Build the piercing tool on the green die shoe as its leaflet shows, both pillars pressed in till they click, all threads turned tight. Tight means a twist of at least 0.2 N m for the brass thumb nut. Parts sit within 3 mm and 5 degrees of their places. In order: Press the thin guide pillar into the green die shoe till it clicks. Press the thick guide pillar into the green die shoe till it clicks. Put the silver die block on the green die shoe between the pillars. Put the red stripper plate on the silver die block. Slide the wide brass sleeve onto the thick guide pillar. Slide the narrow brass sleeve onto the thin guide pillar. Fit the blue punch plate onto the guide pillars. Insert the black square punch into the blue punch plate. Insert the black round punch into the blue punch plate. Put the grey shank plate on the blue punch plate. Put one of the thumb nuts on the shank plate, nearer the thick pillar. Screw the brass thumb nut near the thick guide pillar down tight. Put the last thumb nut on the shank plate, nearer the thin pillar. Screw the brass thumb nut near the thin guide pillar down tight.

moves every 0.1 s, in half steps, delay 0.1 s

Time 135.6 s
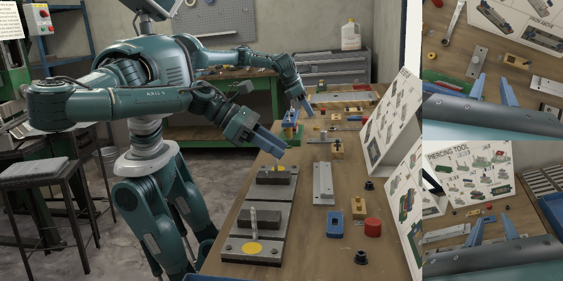C518 R528569435577559476470500405038e418527416 L582591577536593496486502401032e530539646

L538506412503492534500
L538504412503490534500
L536504415503490532500
L530502429503492526500
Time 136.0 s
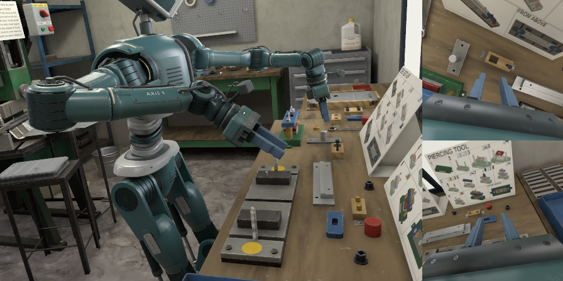C518 R528569435577559476470500405038e418527416 L590592558511599499492500400032e542540620

L523502448502494520500
L514500469501496510500
L509500487499498504500
L503500497
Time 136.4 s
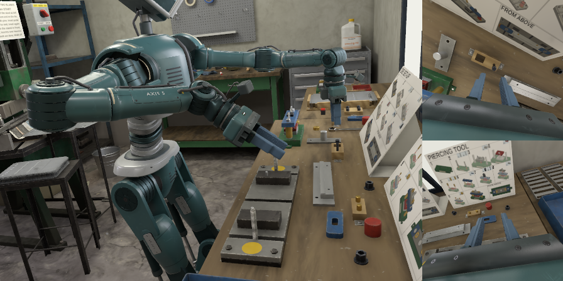C518 R528569435577559476470500404038e418527416 L593592550500600500495500400032e544539606

hold
hold
hold
L500518500
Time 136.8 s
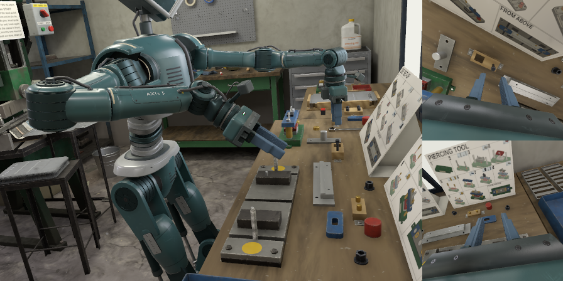C518 R528569435577559476470500404038e418527416 L593592550500600500495500400032e544539606

L498536499
L495554497501498502500
L497560497
L497560497
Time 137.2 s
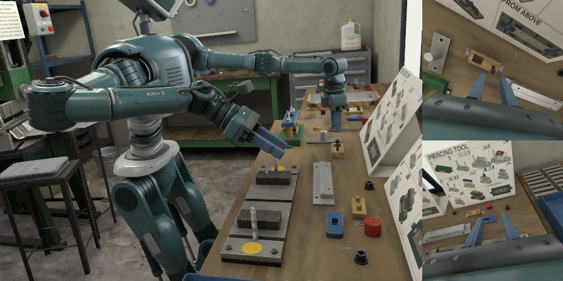C518 R528569435577559476470500404038e418527416 L592603550499600500496500400032e543544605

L499552498e496516493
L500530500
hold
L500502500500502500500
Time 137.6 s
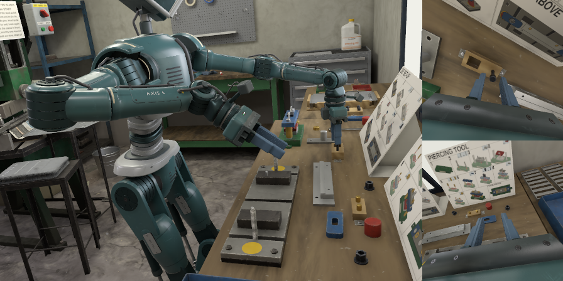C518 R528569435577559476470500405038e418526416 L592610550499600500496500400032e543546604

L500500500500502500468
L500500500500500500500
hold
hold
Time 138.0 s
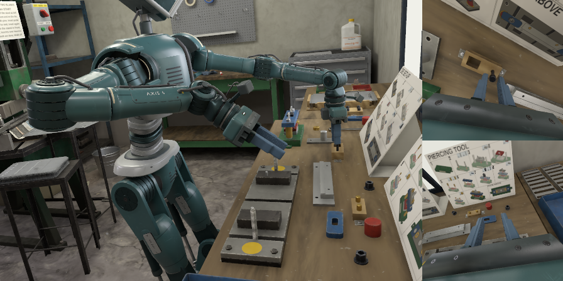C518 R528569435577559476470500404038e418526416 L592610550499600500495500400014e543546604

hold
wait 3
L500488500
L498472501
L497452505500496500500
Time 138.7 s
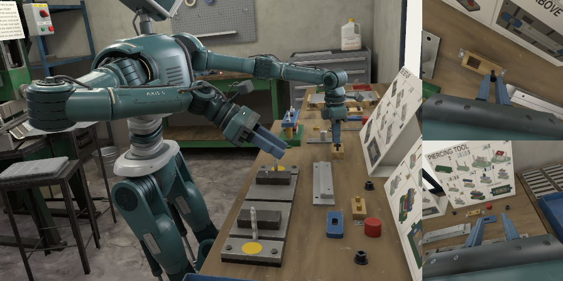C518 R528569435577559476470500404038e418526416 L592608550499600500495500400012e543545605

L496438514500490500500
L489430528500478500500
L481432543500468500500
L476436555500464500500
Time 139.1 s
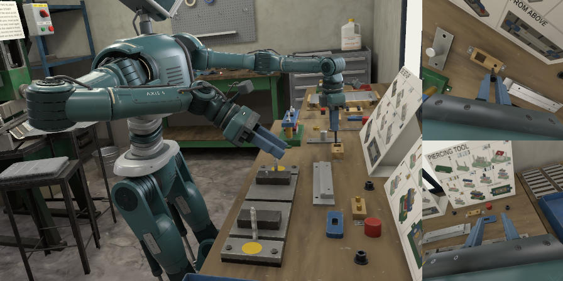C518 R528570435577559476470501404038e418526416 L590595554500600500507500400012e543540613

L474442563498464501500
L471450568499464502500
L471460573501462502500e479484572
L467472576500462500500e474484576
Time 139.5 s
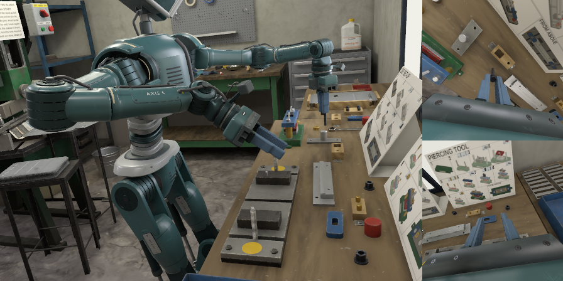C518 R528569435577559476470501404038e418526416 L585583568500600500533500406012e540536628

L466484580500464500500
L467496582499464502500
L467502582499464502500
L465506581500464500500
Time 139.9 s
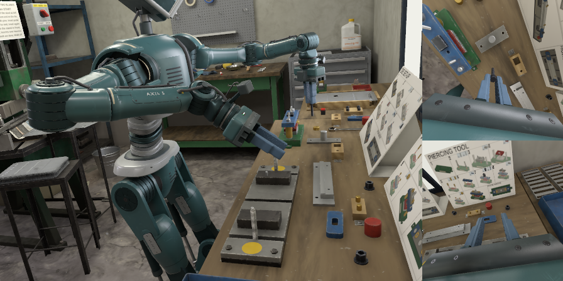C518 R528569435577559476470501404038e418527416 L577580585500600499558499418012e531535645

L465508581500464500500
L465512583500464500500
L468512580500466500500
L473512568501470502500
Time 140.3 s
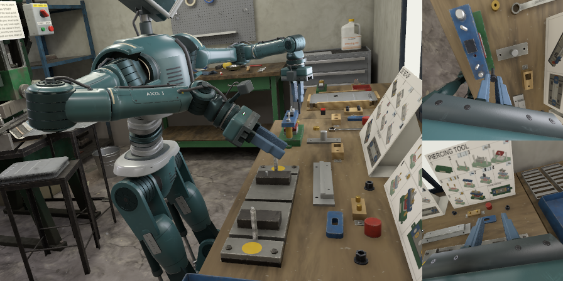C518 R528569435577559476470501404038e418527416 L570582602501600500577499437012e519534659

L481510549501478502500
L489506528500486500500
L495504512
L499502504
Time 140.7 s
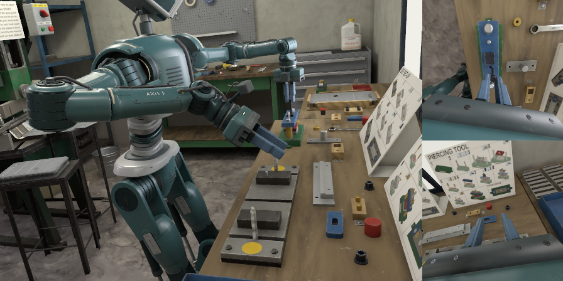C518 R528569435577559476470501404038e418527416 L566583611501600500586499448012e514533664

hold
hold
hold
L496506499
L491512498499500502500
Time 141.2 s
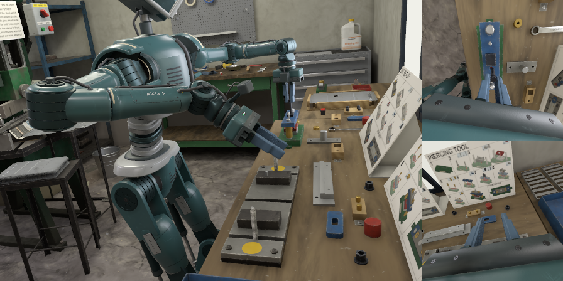C518 R528569435577559476470500404038e418527416 L566583612501600500586499448012e513533664

L491514498
L496510499
L500506500
hold
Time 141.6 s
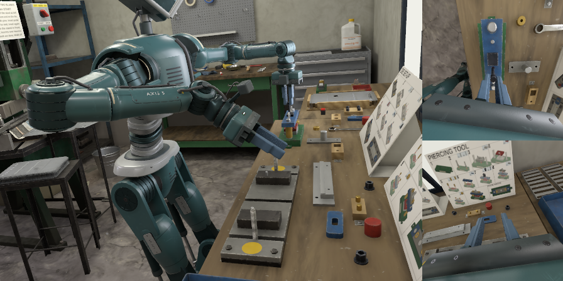C518 R528569435577559476470500404038e418527416 L565586611500600500586500448012e513534664

hold
hold
L499502498
L499506498498500501500
L500510500
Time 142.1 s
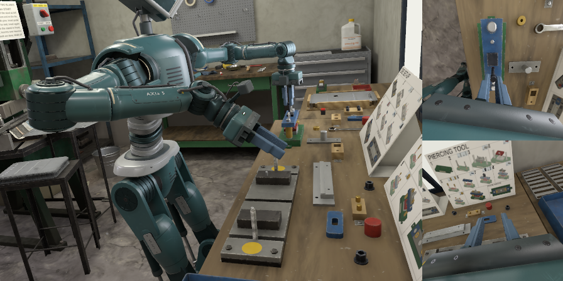C518 R528569435577559476470500404038e418527416 L565587611500600499586500448012e513534664

L501512502
hold
L500502500
hold
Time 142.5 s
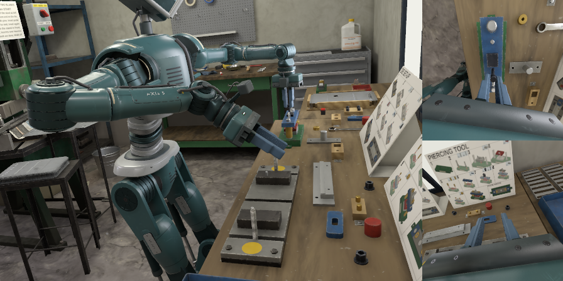C518 R528569435577559476470500404038e418527416 L565588611500600499586500448012e513534665

hold
L500512500
L500528500
L499544498
L499550498
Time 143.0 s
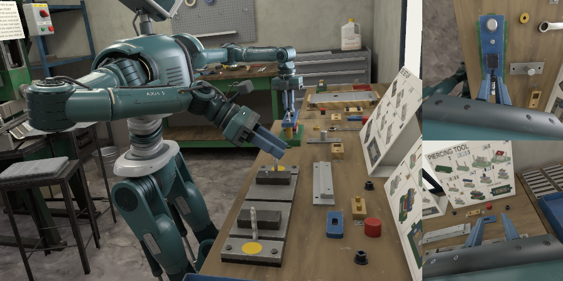C518 R528569435577559476470500404038e418527416 L565594611500600499586500449012e513536664

L500540500
L500524500
hold
hold
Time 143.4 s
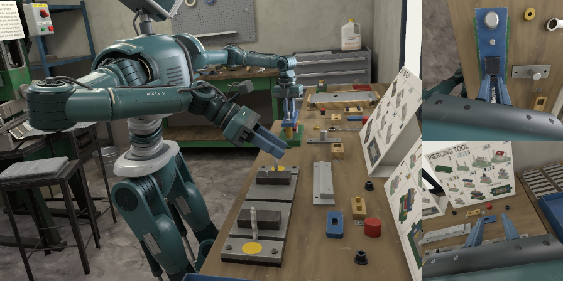C518 R528569435577559476470501404038e418527416 L565599611500600499586500449012e513537664

hold
L500504500500500500513
hold
hold
hold
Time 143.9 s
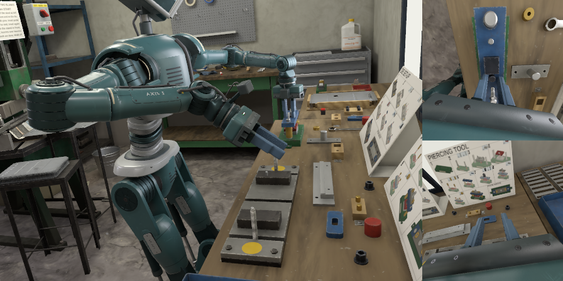C518 R528570435577559476470501405038e418527416 L565599611500600499586499448025e513537664

hold
hold
L497490503
L500474500502498499518
L519452486509496493500e521488486
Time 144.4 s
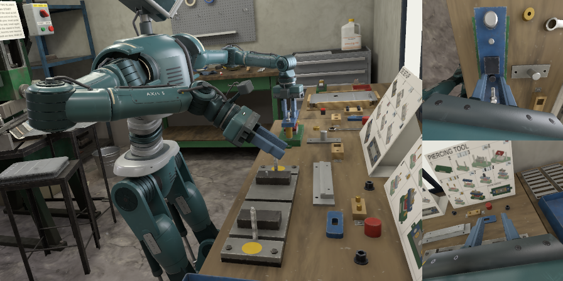C518 R528570435577559476470500404038e418527416 L565598611500600499586500449026e513537664

L537444471518492489500
L558460455525488487500
L568486447531486485500
L570508447533486484500
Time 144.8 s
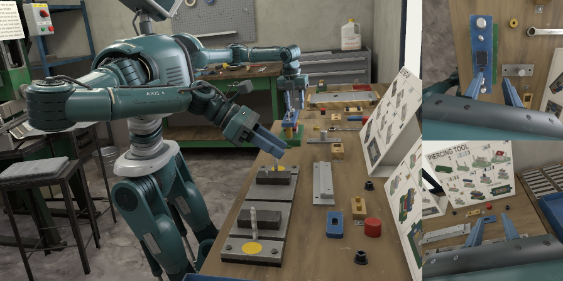C518 R528569435577559476470500405038e418526416 L574589604507599514589500454043e526537652

L568522447534486482500
L560540454534486482500
L553554460533486484500
L540554472528488488500
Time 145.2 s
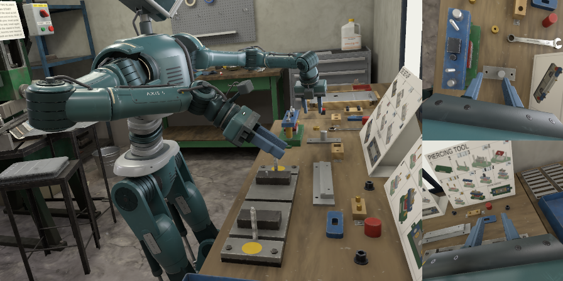C518 R528569435577559476470500405038e419526416 L588595594515591539593500464043e538542630

L528544482521492492500
L516528491513496494500
L507514496
hold
